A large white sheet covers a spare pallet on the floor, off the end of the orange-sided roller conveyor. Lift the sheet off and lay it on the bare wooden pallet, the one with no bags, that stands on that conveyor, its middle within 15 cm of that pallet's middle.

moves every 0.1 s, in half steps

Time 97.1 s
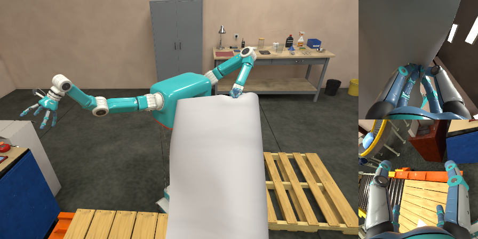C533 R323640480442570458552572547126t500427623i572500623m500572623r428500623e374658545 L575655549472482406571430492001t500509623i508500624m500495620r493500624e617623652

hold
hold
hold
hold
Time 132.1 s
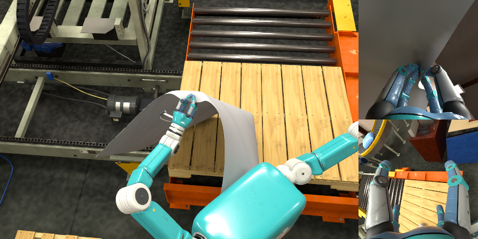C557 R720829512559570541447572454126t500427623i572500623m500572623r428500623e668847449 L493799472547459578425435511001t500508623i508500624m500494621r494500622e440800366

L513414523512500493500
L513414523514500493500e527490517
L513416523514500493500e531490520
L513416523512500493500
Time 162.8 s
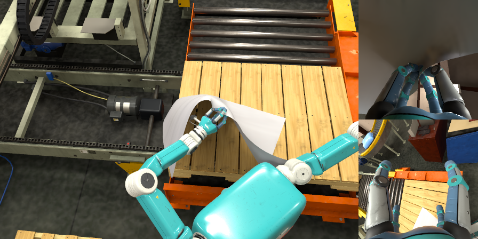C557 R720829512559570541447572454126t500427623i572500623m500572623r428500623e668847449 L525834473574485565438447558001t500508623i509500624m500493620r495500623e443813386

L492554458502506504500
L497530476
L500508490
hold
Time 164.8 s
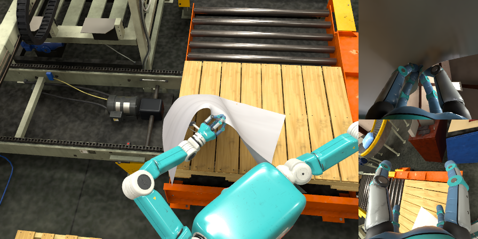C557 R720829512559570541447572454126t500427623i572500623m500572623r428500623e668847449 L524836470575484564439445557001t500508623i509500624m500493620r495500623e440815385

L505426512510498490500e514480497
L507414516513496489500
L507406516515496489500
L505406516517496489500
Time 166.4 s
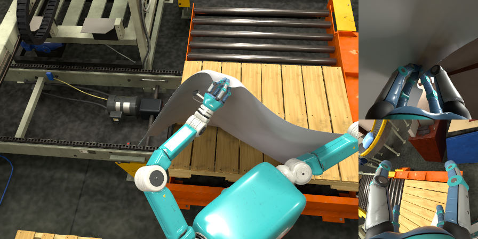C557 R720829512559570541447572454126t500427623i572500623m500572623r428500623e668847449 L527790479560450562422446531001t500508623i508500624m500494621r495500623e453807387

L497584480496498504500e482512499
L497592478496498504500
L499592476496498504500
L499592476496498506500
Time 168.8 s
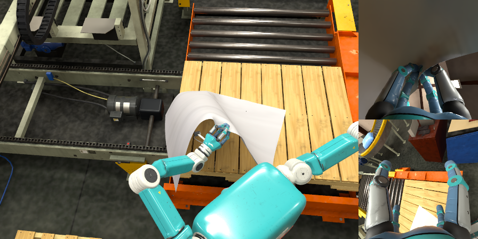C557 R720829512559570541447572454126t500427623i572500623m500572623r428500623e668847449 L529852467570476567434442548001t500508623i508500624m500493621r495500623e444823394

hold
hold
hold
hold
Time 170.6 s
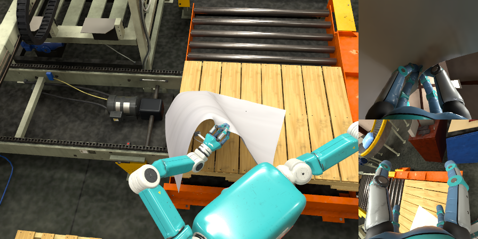C557 R720829512559570541447572454126t500427623i572500623m500572623r428500623e668847449 L529852467570476567434442548001t500508623i508500624m500493621r495500623e444823394

hold
hold
hold
hold
L506476498500504498500e506484494
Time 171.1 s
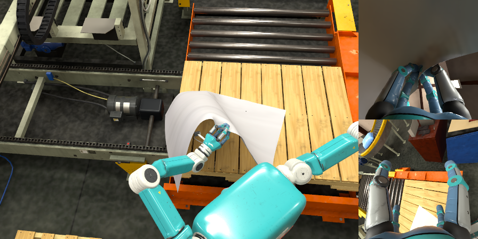C557 R720829512559570541447572454126t500427623i572500623m500572623r428500623e668847449 L529852467570476567434442548001t500508623i508500624m500493621r495500623e444823394

L512450499500506496500e509472488
L516426497500508494500
L520414495500510494500
L520410495500512494500
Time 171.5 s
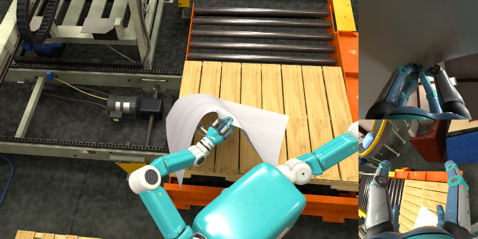C557 R720829512559570541447572454126t500427623i572500623m500572623r428500623e668847449 L532836466573473563435444551001t500508623i508500624m500493621r495500623e446816390

L520408495498512494500
L522408495498512494500
L520404497500510492500
L520408497500510492500
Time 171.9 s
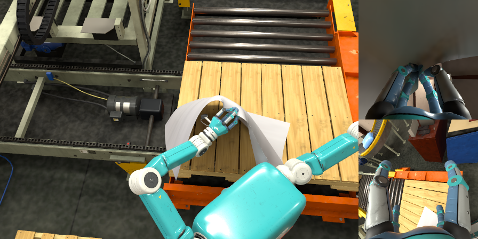C557 R720829512559570541447572454126t500427623i572500623m500572623r428500623e668847449 L537817466576471558437447557001t500508623i509500624m500493621r496500622e447810386

L520406495500512492500e513478489
L518408497500512492500
L520408497500512492500
L520410497500512494500
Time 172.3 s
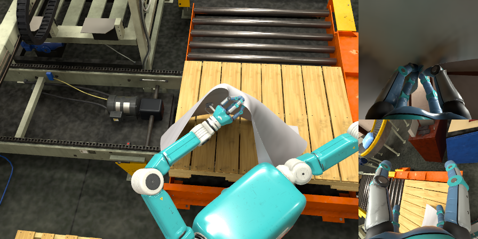C557 R720829512559570541447572454126t500427623i572500623m500572623r428500623e668847449 L541798465579467552439449561001t500508623i509500624m500493621r496500622e450806384

L520410495500510494500
L518414495498510492500
L518424495498510492500e522484499
L514438497498508494500
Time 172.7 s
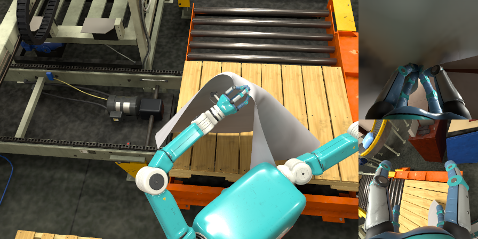C557 R720829513559570541447572454126t500427623i572500623m500572623r428500623e668847449 L545781464581464547441451564001t500508623i509500624m500493621r496500622e454803384

L512450497498508496500
L506472496
L502488498
hold
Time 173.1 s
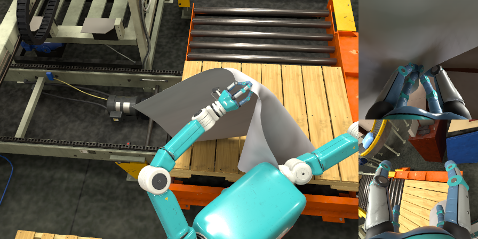C557 R720829512559570541447572454126t500427623i572500623m500572623r428500623e668847449 L546776464582464545442452566002t500508623i508500624m500493621r496500622e457801384

hold
hold
hold
hold
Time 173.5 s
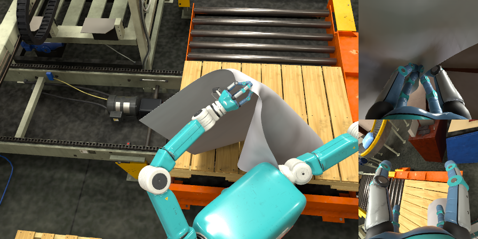C557 R720829512559570541447572454126t500427623i572500623m500572623r428500623e668847449 L546776464582464545442452566002t500508623i508500624m500493621r496500622e457801384

hold
hold
hold
hold
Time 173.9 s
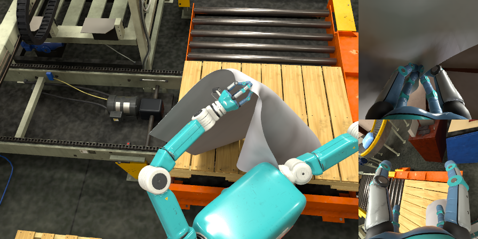C557 R720829513559570541447572454126t500427623i572500623m500572623r428500623e668847449 L546776464582464545442452566002t500508623i508500624m500493621r496500622e457801384

hold
hold
hold
hold
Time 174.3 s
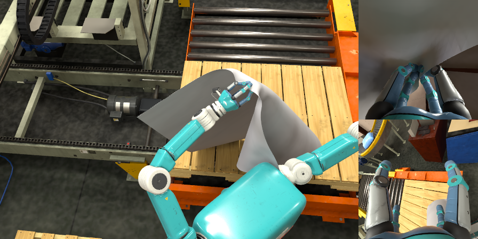C557 R720829512559570541447572454126t500427623i572500623m500572623r428500623e668847449 L546776464582464545442452566002t500508623i508500624m500493621r496500622e457801384

hold
hold
hold
hold
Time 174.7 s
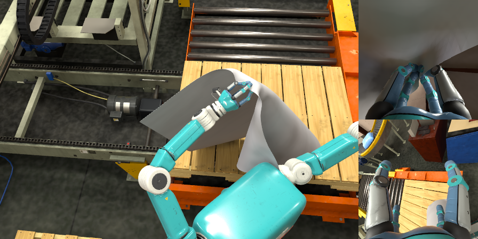C557 R720829512559570541447572454126t500427623i572500623m500572623r428500623e668847449 L546776464582464545442452566002t500508623i508500624m500493621r496500622e457801384

hold
hold
hold
hold
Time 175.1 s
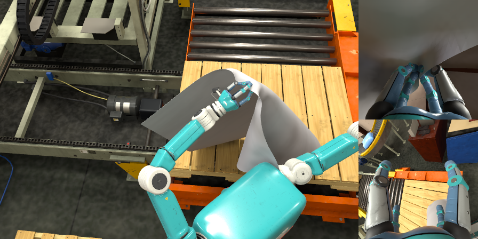C557 R720829512559570541447572454126t500427623i572500623m500572623r428500623e668847449 L546776464582464545442452566002t500508623i508500624m500493621r496500622e457801384

hold
hold
hold
hold
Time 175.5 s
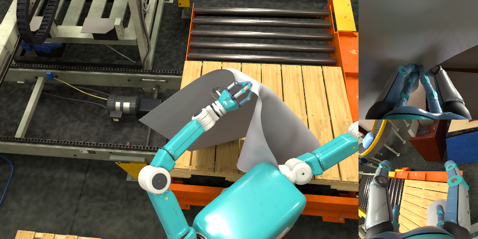C557 R720829512559570541447572454126t500427623i572500623m500572623r428500623e668847449 L546776464582464545442452566002t500508623i508500624m500493621r496500622e457801384

hold
L492518490502500500500
L483540481502496502500
L471560475502494504500e457512480
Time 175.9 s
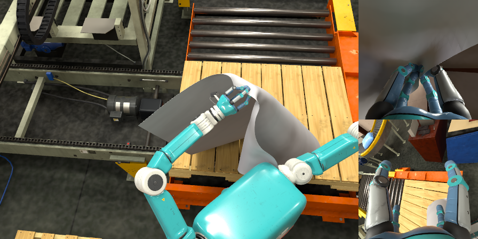C557 R720829513559570541447572454126t500427623i572500623m500572623r428500623e668847449 L544782462581464547441451564002t500508623i508500624m500493621r496500622e453803383

L466572468504494506500e457508474
L468580466504494506500
L471580469504494506500
L475582475504494508500
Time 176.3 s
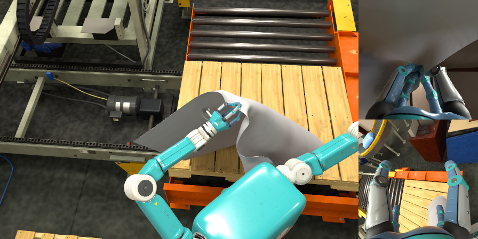C557 R720829512559570541447572454126t500427623i572500623m500572623r428500623e668847449 L536800456580467550440446560001t500508623i508500624m500493621r496500622e444805378

L477586481504494508500
L485586489502496508500
L490588496500498508500e491518512
L498590500498500510500e499520520
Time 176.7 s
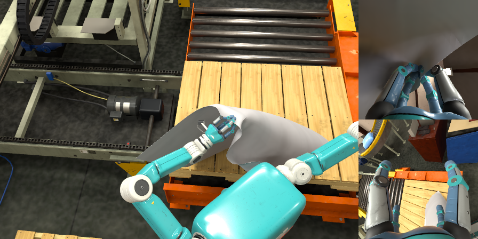C557 R720829512559570541447572454126t500427623i572500623m500572623r428500623e668847449 L533820454580471552442442557001t500508623i508500624m500493621r495500623e440809379

L504590506495500512500e499528528
L508590510496500510500e502532534
L507588512496500510500
L511588517496500510500
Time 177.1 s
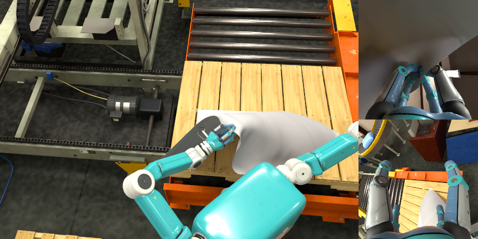C557 R720829512559570541447572454126t500427623i572500623m500572623r428500623e668847449 L534840457582479554446440559001t500508623i509500624m500493621r495500623e441816386

L511584517496500510500
L511578515496500508500
L510562510498500508500
L506534504
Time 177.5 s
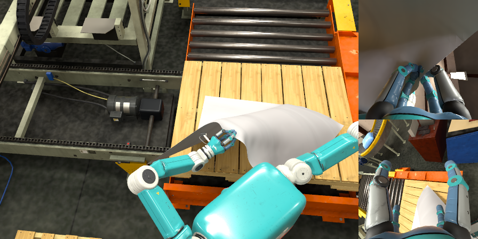C557 R720829513559570541447572454126t500427623i572500623m500572623r428500623e668847449 L536856460583485554450438560001t500508622i508500624m500493621r495500623e443824393

L502508500
hold
hold
hold
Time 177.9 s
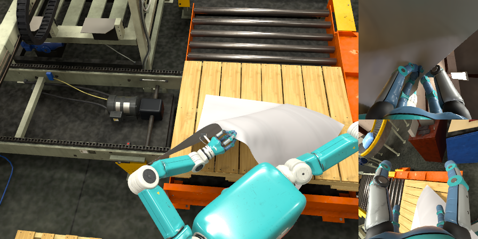C557 R720829512559570541447572454126t500427623i572500623m500572623r428500623e668847449 L536857460583485554450438560001t500508622i508500624m500493621r495500623e443825394

hold
hold
L498496498
hold
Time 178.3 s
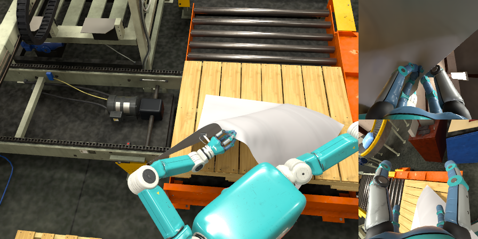C557 R720829512559570541447572454126t500427623i572500623m500572623r428500623e668847449 L536856460583485554450438560001t500508622i509500624m500493621r495500623e443825393

hold
hold
hold
hold
